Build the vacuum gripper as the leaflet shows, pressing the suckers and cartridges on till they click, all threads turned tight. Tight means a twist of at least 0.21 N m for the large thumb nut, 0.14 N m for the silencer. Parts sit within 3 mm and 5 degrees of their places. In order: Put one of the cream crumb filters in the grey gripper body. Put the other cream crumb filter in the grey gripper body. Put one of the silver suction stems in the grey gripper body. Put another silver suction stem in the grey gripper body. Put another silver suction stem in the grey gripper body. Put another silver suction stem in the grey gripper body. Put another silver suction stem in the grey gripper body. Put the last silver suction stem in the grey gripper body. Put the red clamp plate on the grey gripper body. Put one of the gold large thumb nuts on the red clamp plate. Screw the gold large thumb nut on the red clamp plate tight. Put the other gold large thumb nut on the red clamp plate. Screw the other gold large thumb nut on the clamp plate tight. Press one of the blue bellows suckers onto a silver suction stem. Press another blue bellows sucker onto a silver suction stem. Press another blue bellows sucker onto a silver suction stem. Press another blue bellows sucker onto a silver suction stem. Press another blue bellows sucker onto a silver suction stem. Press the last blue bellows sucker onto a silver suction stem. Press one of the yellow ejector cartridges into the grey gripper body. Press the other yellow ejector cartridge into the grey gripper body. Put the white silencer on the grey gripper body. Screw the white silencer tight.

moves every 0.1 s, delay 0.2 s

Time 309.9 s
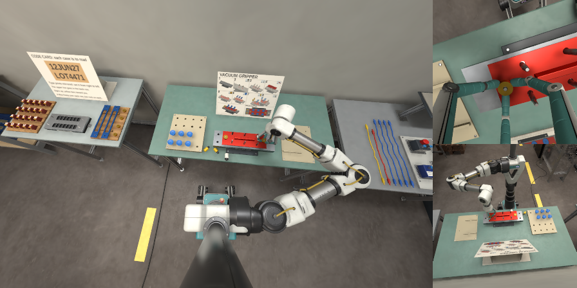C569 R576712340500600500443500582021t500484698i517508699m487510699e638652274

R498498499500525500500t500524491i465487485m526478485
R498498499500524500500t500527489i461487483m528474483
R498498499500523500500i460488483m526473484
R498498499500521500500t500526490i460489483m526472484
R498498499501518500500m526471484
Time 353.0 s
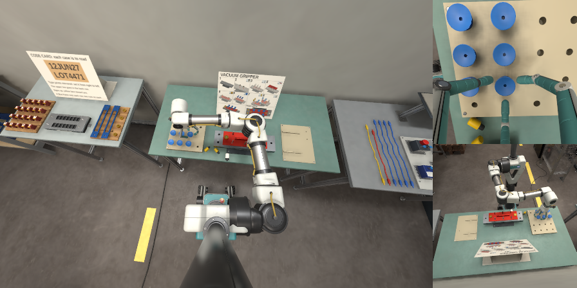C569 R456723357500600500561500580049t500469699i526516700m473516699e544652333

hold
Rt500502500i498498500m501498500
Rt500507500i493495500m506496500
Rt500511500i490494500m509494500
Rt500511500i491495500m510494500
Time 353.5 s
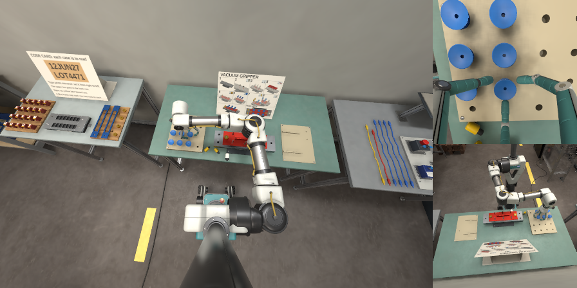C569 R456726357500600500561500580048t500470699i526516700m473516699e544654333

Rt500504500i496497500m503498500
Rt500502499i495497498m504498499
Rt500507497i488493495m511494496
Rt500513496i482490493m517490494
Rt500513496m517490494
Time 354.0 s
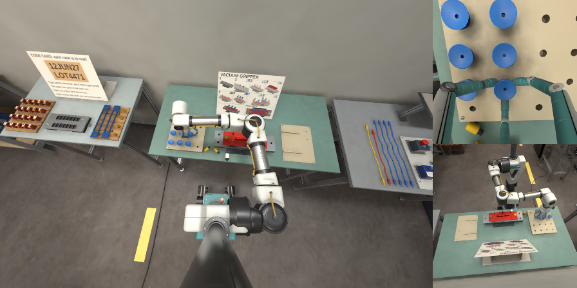C569 R456726357500600500561500580032t500478700i519511700m479512700e544654333

hold
Rm517491494
hold
hold
R499491499
R500483499e501489500
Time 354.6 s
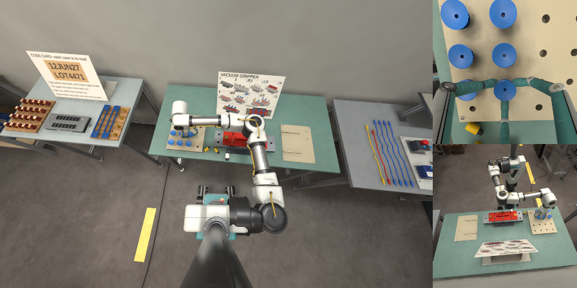C569 R456726357500600500561500580030t500479699i518511699m480511699e544654333

R505474497e507484500
R513470495
R528468492
R542469489
R555470486
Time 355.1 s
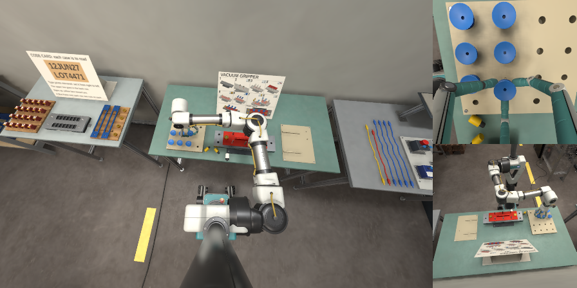C569 R457719356500600500560500580030t500479699i518511699m480511699e546650333

R561472484
R564474484499500500500e563489490
R565476484e564489486
R566478485e564490482
R567479485
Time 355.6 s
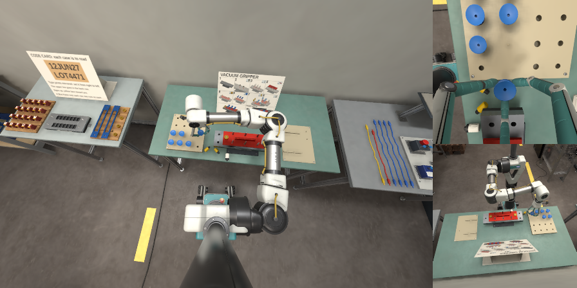C569 R478708351500600501560500580030t500479699i518511699m480511699e567645331

R567480485
R567481486499499499500
R567483487
R568484487
R568485488
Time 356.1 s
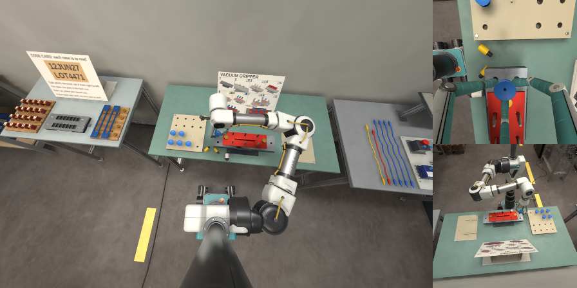C569 R505700346499600500560500580030t500479699i518511699m480511699e593641322

R568485489
R569487491e552499454
R569488494
R570491496
R569493500500500499500
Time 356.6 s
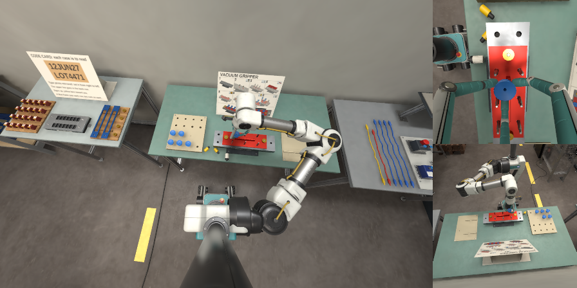C569 R533694342499600500560501580030t500479699i518511699m480511699e615641307

R564498506t500511497m518491494
R556503512
R540507517
R524509517500499499500
R510506513
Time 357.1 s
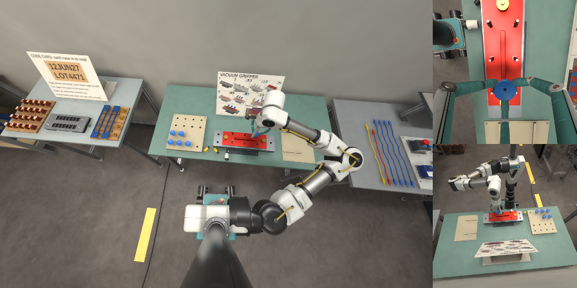C569 R559692343499600500560501580030t500479699i518511699m481512699e630643289

R503503507
hold
hold
hold
hold
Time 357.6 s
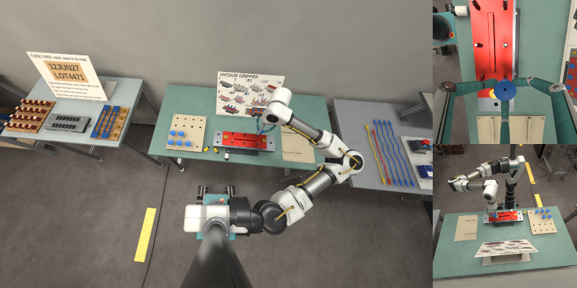C569 R566695348500600500559500581030t500479699i518511699m481512699e630645288

hold
R498498498
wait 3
R499502500501500499500
R499506500
R499509500501500498500
R499509499
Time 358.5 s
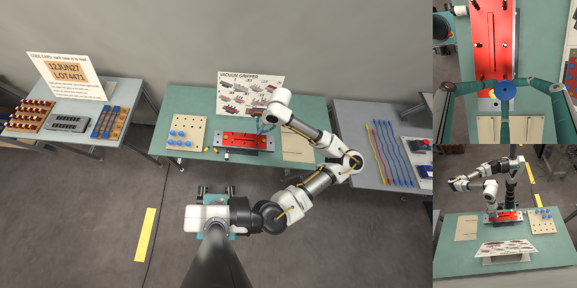C569 R566695348500600500559500581030t500479699i518511699m481512699e631645288

R499508499
R499507499
hold
hold
hold
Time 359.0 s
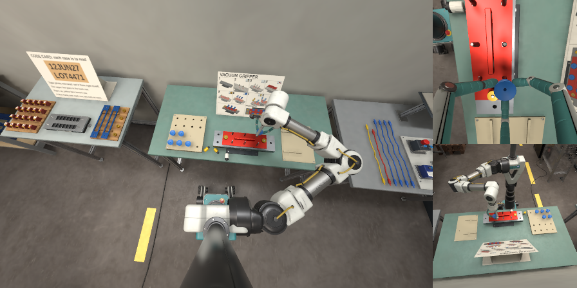C569 R566699348502600501559498581030t500479699i518511699m481512699e631647288

hold
R499503499t500519494i473485489m528484488
R498508499t500529489i461479481m539477480
R498511499i461478480m540477479
R498512499t500529489i460478480
hold
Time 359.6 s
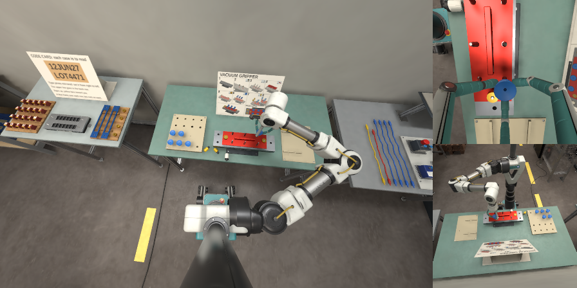C569 R566701348502600501559498581028t500480698i517510699m481511698e631647288

R499510499
Rt500529489i462477481m538478482
hold
hold
R499504499
R499501499
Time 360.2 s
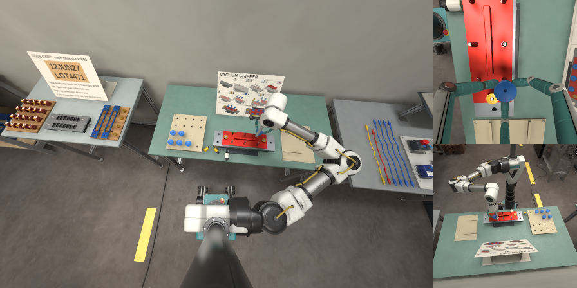C569 R566702349502600502559498581027t500481697i517511698m481511698e631648289

R499497499e502497497
R499495499e501496498
R499494499e502497497
Re502499497
hold
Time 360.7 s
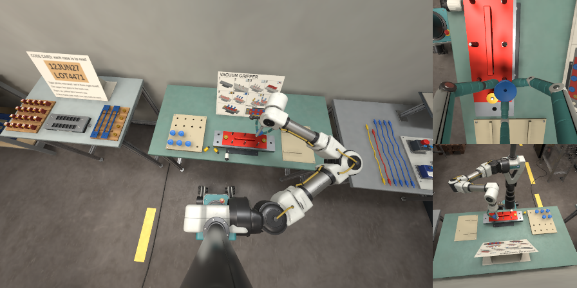C569 R566701348502600501559498581028t500481697i517511698m481511698e631647288

hold
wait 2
Rt500515495i479488492m520488492
Rt500501500i500500501m500500501
Rt500499500i501500500m499500500
Rt500499500i501501500m499501500
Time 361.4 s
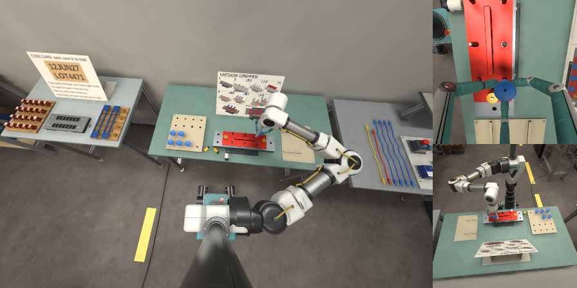C569 R566701348502600501559498581029t500480698i518511699m481511699e631647287

Rt500499499i501501499m499501499
Rt500499499i501501499m499501499
Rt500498499i502501499m498502499
Rt500498500
Rm499500500
Rt500498501i502501501m500500501
R498495499t500495501i505503501m497502501
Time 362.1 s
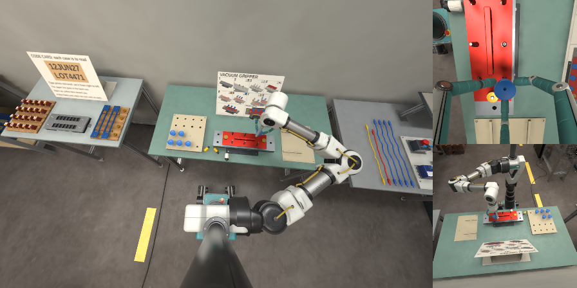C569 R566700348502600501559498581039t500475698i522513698m476514698e631647288

R498488499
R493481498t500496501
R484478497500501500500t500498501
R469480496500502500500
R453484496500503500500
R441489495500503500500e472488534
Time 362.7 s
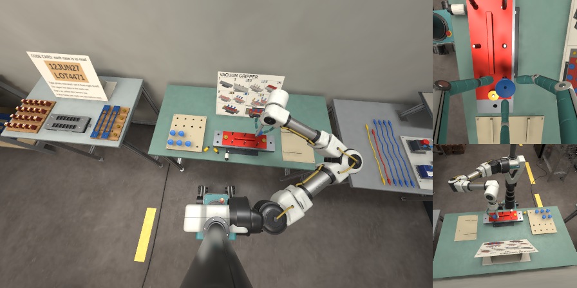C569 R564696348502600501559498581049t500469699i527516699m473516699e630645289

R433493494500503500500e468489537
R430496493500503501500e463489538
R428499493500503501500e461493538
R429501493500503501500e457493537
R429503493500504501500
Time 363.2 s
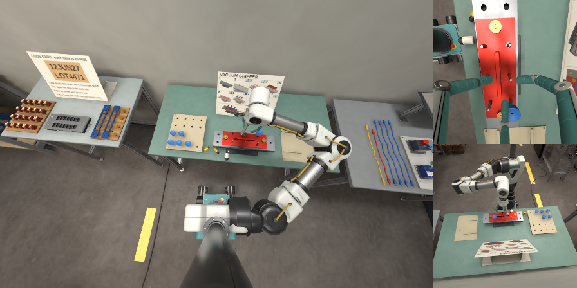C569 R542692347502600501562498578049t500469700i527516699m473516699e618641303

R428505493500504501500
R429507493500504501500
R429508493500503501500
R429509493500503501500
R429511493500503501500
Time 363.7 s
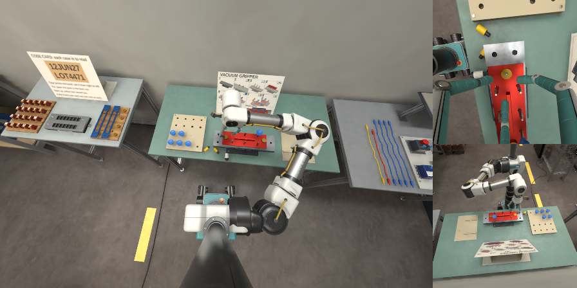C569 R514694344501600500566499575049t500469700i527516699m473516699e599638319

R430512493500503501500
R430514494500503501500e443502518
R431516493500503501500
R431519494501504501500
R433523494
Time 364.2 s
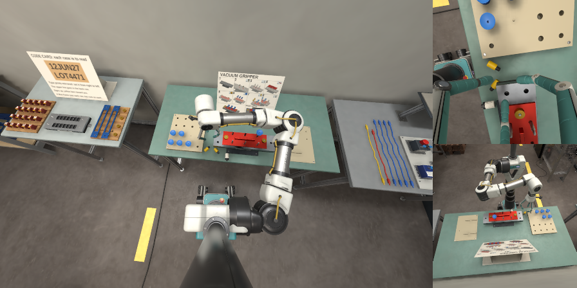C569 R486698342501600500570500572049t500469700i527516699m473516699e575638329

R437527494501503501500
R444530494
R457531495500502501500
R472528496
R485521498
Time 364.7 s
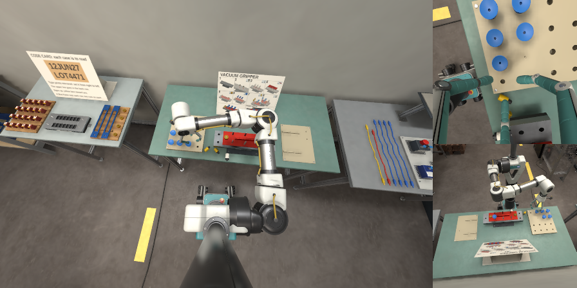C569 R461708340501600500573500569049t500469700i527516699m473516699e551642333

hold
R498505499
R499501499
hold
hold
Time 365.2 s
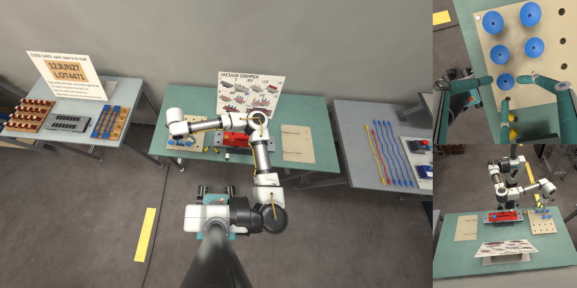C569 R454716339500600500573500568049t500469700i527516699m473516699e546647333

hold
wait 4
R500506500
R500512500
R500520500
R499523500
